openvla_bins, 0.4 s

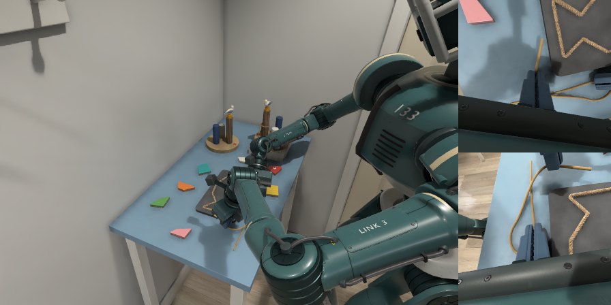R 70 175 917, -19 95 -25, -97 -15 20, 2. L -8 210 826, -19 69 70, 74 -36 57, 3. Base. Camera 673, 2 -83 -56

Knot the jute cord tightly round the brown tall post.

126 128 128 128 124 125 0 126 127 132 127 175 160 1 128 128 128
